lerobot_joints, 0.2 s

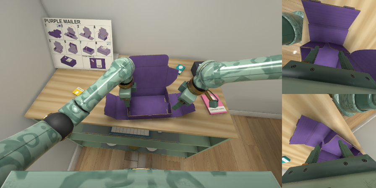R joints 101 46 -124 115 97 -52 27, 415 -170 916, 7 27 -96, -82 57 10, 60. L joints 43 9 -47 88 86 -138 10, 459 66 878, 1 0 -100, 100 -2 1, 64. Torso joints 372. Base. Head 0 55. Camera 124 0 1398, 57 0 -82, 0 -100 0
{"right_j1.pos": 101.2, "right_j2.pos": 46.2, "right_j3.pos": -124.4, "right_j4.pos": 114.6, "right_j5.pos": 96.9, "right_j6.pos": -52.4, "right_j7.pos": 27.4, "right_grip.pos": 55, "left_j1.pos": 43.4, "left_j2.pos": 8.8, "left_j3.pos": -46.9, "left_j4.pos": 88.4, "left_j5.pos": 86.0, "left_j6.pos": -137.6, "left_j7.pos": 9.9, "left_grip.pos": 58, "t1.pos": 371.6, "forward.pos": 0.0, "left.pos": 0.0, "turn_left.pos": 0.0, "pan.pos": 0.1, "tilt.pos": 55.1}

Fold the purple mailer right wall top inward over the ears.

{"right_j1.pos": 102.0, "right_j2.pos": 51.1, "right_j3.pos": -124.5, "right_j4.pos": 113.4, "right_j5.pos": 100.1, "right_j6.pos": -55.4, "right_j7.pos": 30.6, "right_grip.pos": 55, "left_j1.pos": 43.2, "left_j2.pos": 8.5, "left_j3.pos": -46.6, "left_j4.pos": 86.7, "left_j5.pos": 85.2, "left_j6.pos": -136.4, "left_j7.pos": 8.0, "left_grip.pos": 59, "t1.pos": 370.8, "forward.pos": 0.0, "left.pos": 0.0, "turn_left.pos": 0.0, "pan.pos": 0.1, "tilt.pos": 55.1}
